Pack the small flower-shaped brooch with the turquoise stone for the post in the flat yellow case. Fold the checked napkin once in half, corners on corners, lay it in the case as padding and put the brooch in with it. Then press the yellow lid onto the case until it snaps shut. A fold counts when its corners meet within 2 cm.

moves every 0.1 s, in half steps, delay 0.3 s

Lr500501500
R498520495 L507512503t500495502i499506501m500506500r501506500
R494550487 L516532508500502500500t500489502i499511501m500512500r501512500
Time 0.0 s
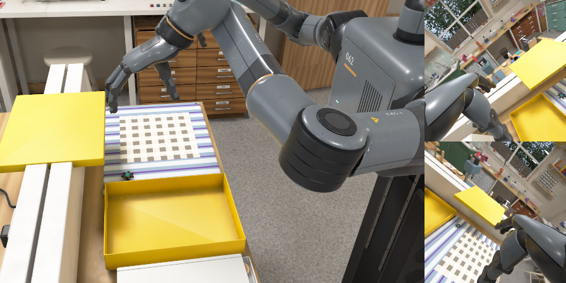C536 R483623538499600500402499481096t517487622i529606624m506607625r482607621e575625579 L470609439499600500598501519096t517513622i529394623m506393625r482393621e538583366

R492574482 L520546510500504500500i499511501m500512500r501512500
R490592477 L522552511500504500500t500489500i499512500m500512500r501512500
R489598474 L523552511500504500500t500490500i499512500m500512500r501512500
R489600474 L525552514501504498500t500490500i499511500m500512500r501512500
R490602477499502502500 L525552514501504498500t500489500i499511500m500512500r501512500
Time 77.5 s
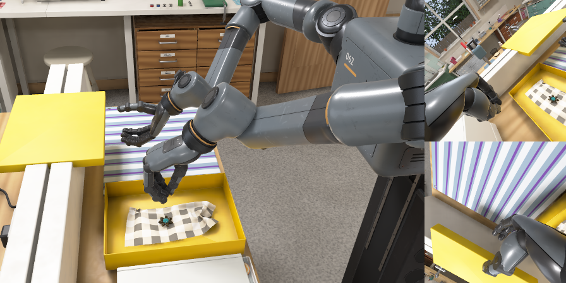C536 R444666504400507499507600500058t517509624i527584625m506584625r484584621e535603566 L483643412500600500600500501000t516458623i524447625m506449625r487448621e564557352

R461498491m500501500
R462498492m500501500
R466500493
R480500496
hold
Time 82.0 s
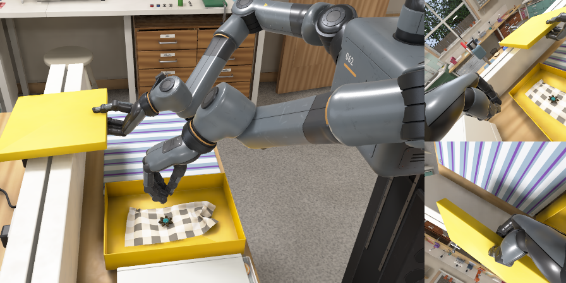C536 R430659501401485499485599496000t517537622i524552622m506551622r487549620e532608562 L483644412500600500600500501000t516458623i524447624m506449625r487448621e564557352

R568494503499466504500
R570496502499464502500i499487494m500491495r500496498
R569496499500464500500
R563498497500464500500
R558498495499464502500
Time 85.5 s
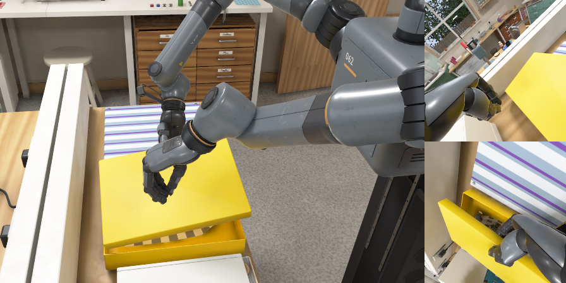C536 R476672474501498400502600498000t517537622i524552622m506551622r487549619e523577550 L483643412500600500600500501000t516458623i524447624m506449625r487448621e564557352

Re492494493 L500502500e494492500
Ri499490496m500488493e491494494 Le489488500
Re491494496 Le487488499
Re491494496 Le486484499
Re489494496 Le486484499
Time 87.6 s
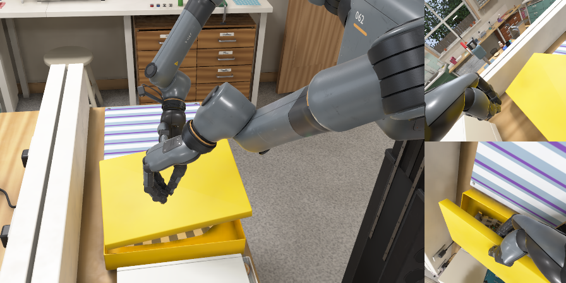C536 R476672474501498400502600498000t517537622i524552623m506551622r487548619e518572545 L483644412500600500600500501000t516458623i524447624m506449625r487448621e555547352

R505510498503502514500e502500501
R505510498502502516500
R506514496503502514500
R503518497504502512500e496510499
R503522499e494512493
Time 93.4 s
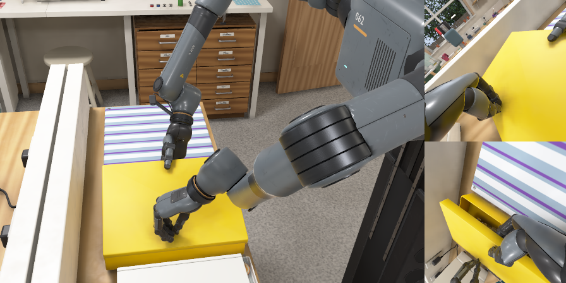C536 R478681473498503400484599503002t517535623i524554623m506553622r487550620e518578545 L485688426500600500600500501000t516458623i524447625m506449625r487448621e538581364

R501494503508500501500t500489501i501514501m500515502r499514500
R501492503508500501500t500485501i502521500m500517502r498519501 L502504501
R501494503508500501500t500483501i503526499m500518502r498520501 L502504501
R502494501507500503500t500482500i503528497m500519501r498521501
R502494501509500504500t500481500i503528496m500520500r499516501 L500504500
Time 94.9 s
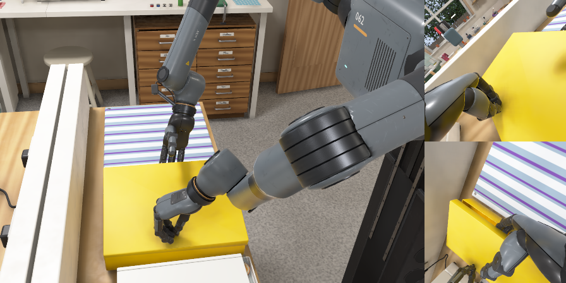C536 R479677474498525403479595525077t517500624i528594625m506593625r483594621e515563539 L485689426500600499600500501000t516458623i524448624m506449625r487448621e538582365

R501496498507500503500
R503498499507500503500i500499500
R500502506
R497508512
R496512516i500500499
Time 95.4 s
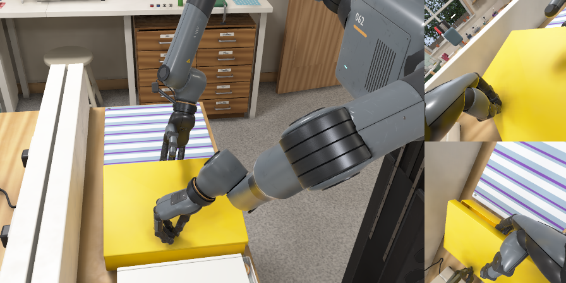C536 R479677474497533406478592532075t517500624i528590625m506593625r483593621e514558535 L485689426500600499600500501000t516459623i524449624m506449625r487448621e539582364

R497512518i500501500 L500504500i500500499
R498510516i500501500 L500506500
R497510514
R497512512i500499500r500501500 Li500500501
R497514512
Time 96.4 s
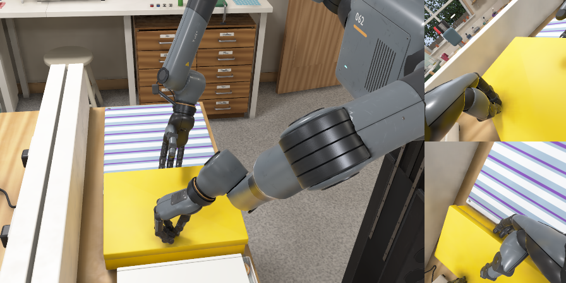C536 R478683481497533406478592533076t517500624i528592625m506594625r483593621e514564538 L485690426500600499600500501000t516458623i524447625m506449625r487448621e538582365

R493498534 L500502500
R491488550498500499500 L500502500
R489478562493500497500 L500502500
R488462568486500497500 L500504500
R487446572484500498500
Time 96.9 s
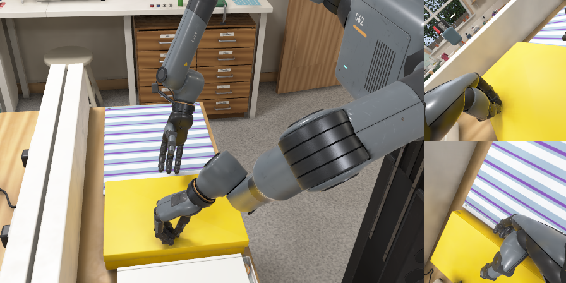C536 R477683488497533406478592533076t517500624i528593625m506593625r483593621e516564541 L485690426500600499600500501000t516458623i524447625m506449625r487448621e538583365

R486434568482500497500 L502504501t501491497i500505498m500503499
R487432560482500497500 Lt503476489i499514494m500507496
R491444544486500497500e528484532 L502506501t506463478i498522488m500511493
R495460530490498498500e524490527 Lt507463477i498522488m500512493
R496478516e513498516 Lm500512493
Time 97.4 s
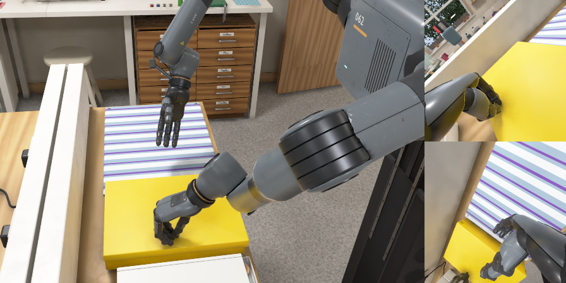C536 R473669506497520402480596520076t517500624i528593625m506593625r483593621e524558551 L485690426500600499600500501000t516457623i524448624m506450624r487448621e538583365

R499494504498500499500 Lt508466479i498522488
L503506499m500512493
hold
hold
Lt506473484i499518491m500510495
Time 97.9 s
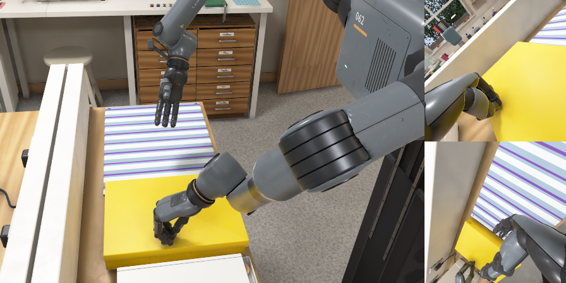C536 R472662512498514401482597514076t517500624i528593625m506593625r483593621e527557555 L484690426500600499600500501000t515453621i524449624m506449624r487448621e538583365

L502496505t504480489i499514494m500507497
L504476512t503487493i499509496m500505498
L501466535t502495497i500505498m500503499e486476518
L503480563t501502500i500501500m500501500e478494539
L506498582t500503500i500499501m500499501e474512556
L504506583e477520560
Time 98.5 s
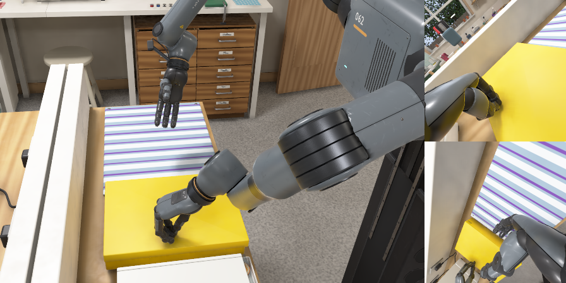C536 R472662512498514401482597514076t517500624i528593625m506593625r483593621e527557555 L485686430500600500600500501000t515455621i524448624m506448625r487448621e537581366

L501516563m500499500e486528546
L501528530e496530526
L500526506e499520513
R501498498
L503508499
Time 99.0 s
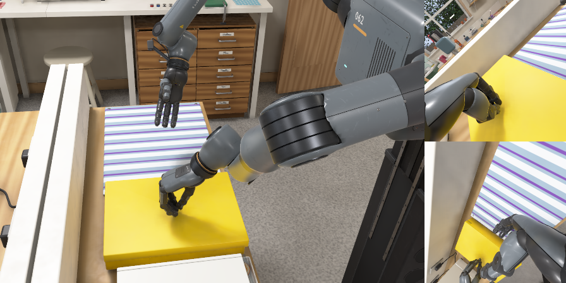C536 R472662512498514401482597514076t517500624i528593625m506593625r483593621e527557555 L486689448501600499600499501000t515458621i524446625m506448626r487448621e533586379

Lm500501500
hold
Lt500499500i500500499
L503512497
L503516497t500498500
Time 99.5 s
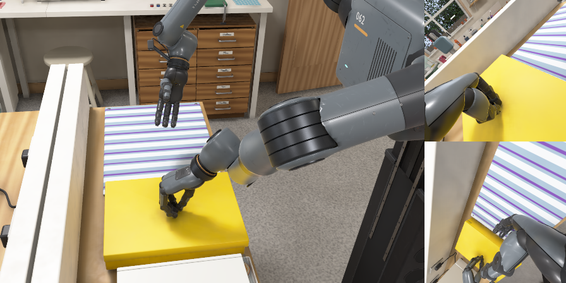C536 R472662512498514401482597514076t517500624i528593625m506593625r483593621e527557555 L485690448500600500600500501000t515458621i524448625m506448625r487448621e532587380

L500500500500500500500
L503500499i500500501
hold
Li500502500
hold
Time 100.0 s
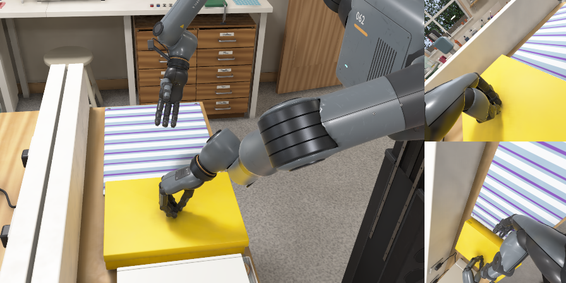C536 R472662512498514401482597514076t517500624i528593625m506593625r483593621e527557555 L485690448499600500600501501000t515458622i524447625m506448625r487448621e533588380

Li500502499
L501502496501500498500
L503508497
L503512497
L503516497m500501500
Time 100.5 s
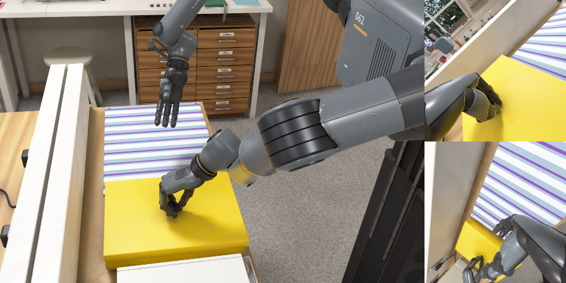C536 R472662512498514401482597514076t517500624i528593625m506593625r483593621e527557555 L485690448500600500600500501000t515458622i524447625m506448625r487448621e533587379

L503518497
L505520498i500501500
hold
L505522498
Lt502483493i499508496m500504498
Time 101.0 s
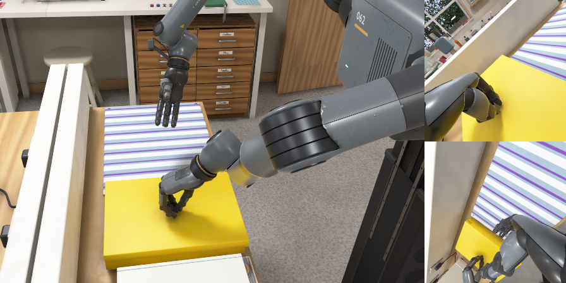C536 R473662512498514401482597514076t517500624i528593625m506593625r483593621e527557555 L485690448499600500600501501000t515459622i524449624m506450624r487448621e533588379

Lt505468484i499516491m500508495
Lt507461477i498521488m500511494
Lt507464478
Lm500511494
L508516497t508467480m500511494
L508494497t505480489i499511494m500503497r500494501
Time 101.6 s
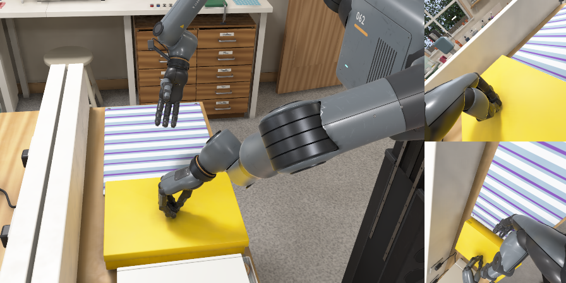C536 R473662512498514401482597514076t517500624i528593625m506593625r483593621e527557555 L485691448499600500600501501000t515453621i524450624m506450624r487448621e533588379

L504468495t503507501i501490501m500488500r499484501
L497438486t500528503i502474502m500483501r498480500e500450478
L499424476t500531503i502479501m500479501r499487499e502434473
L500420457t500523502i501485500r499490499
L496420440
L492422432t501502500i500499499m500498499
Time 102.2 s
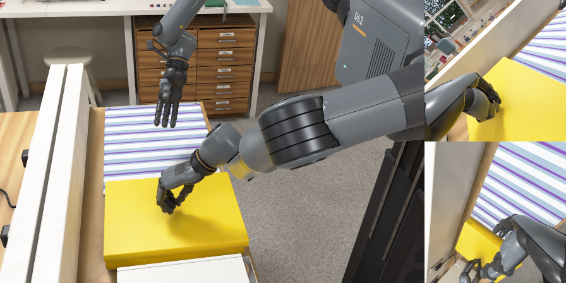C536 R472662512498514401482597514076t517500624i528593625m506593625r483593621e527557555 L485682446500600500600500501016t516467623i525433626m506435625r486432621e533579375

L494426433t501500500e538430448
L497438443
L497452458
L498476478
L498492495
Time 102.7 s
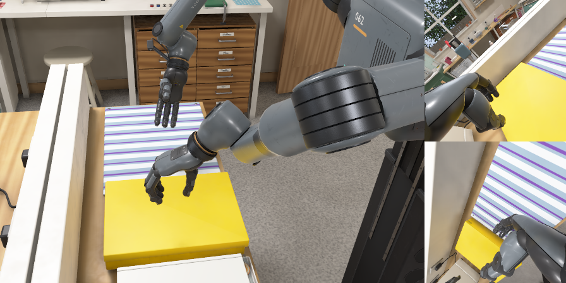C536 R472662512498514401482597514076t517500624i528593625m506593625r483593621e527557555 L484660429500600500600500501040t516482623i526425624m506425624r485425621e542561360

hold
hold
hold
hold
hold
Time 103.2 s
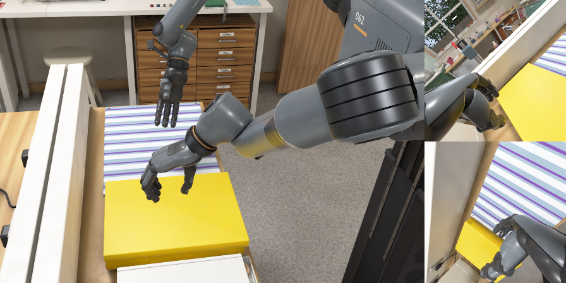C536 R472662512498514401482597514076t517500624i528593625m506593625r483593621e527557555 L483656425500600500600500501040t517482623i526425624m506425624r485425621e544559358

hold
hold
hold
hold
hold
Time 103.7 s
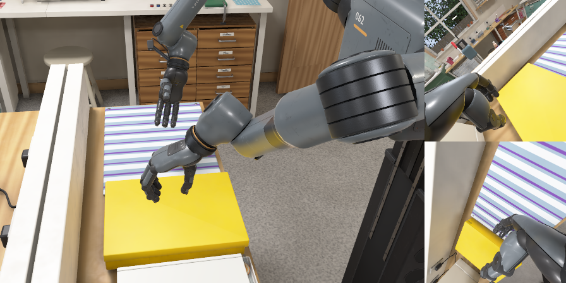C536 R472662512498514401482597514076t517500624i528593625m506593625r483593621e527557555 L483656425500600500600500501040t517482623i526425624m506425624r485425621e544559358

hold
hold
hold
hold
hold
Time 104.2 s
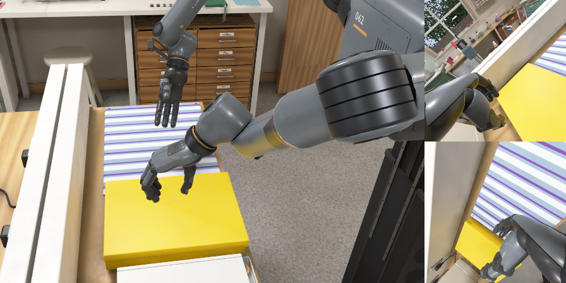C536 R472662512498514401482597514076t517500624i528593625m506593625r483593621e527557555 L484656425500600500600500501040t517482623i526425624m506425624r485425621e544559358

done
